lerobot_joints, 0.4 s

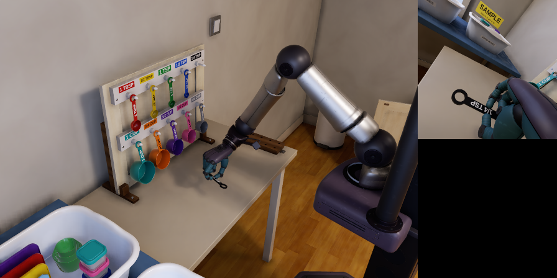R joints -19 52 -14 99 -91 -63 40, 502 236 82, -1 31 -95, 14 94 31, 3, tips 17 34 106, 19 59 108, 7 44 65, -10 41 59, -21 41 53. Torso joints 649. Base. Camera -231 987 904, 60 -60 -52, -70 -71 1
{"j1.pos": -18.8, "j2.pos": 51.7, "j3.pos": -14.2, "j4.pos": 99.2, "j5.pos": -91.2, "j6.pos": -62.7, "j7.pos": 40.1, "grip.pos": 3, "thumb_x.pos": 17.4, "thumb_y.pos": 33.7, "thumb_z.pos": 105.9, "index_x.pos": 18.8, "index_y.pos": 58.6, "index_z.pos": 107.7, "middle_x.pos": 6.6, "middle_y.pos": 44.4, "middle_z.pos": 64.7, "ring_x.pos": -9.6, "ring_y.pos": 40.8, "ring_z.pos": 58.5, "little_x.pos": -21.4, "little_y.pos": 40.8, "little_z.pos": 52.6, "t1.pos": 649.0, "forward.pos": 0.0, "left.pos": 0.0, "turn_left.pos": 0.0}

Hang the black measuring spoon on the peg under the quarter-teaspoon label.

{"j1.pos": -9.0, "j2.pos": 50.2, "j3.pos": -11.0, "j4.pos": 103.9, "j5.pos": -79.2, "j6.pos": -70.2, "j7.pos": 39.7, "grip.pos": 0, "thumb_x.pos": 17.5, "thumb_y.pos": 35.9, "thumb_z.pos": 104.4, "index_x.pos": 19.3, "index_y.pos": 54.9, "index_z.pos": 106.1, "middle_x.pos": 6.6, "middle_y.pos": 44.0, "middle_z.pos": 65.0, "ring_x.pos": -10.6, "ring_y.pos": 41.7, "ring_z.pos": 57.6, "little_x.pos": -20.8, "little_y.pos": 40.5, "little_z.pos": 52.9, "t1.pos": 649.1, "forward.pos": 0.1, "left.pos": 0.0, "turn_left.pos": 0.0}
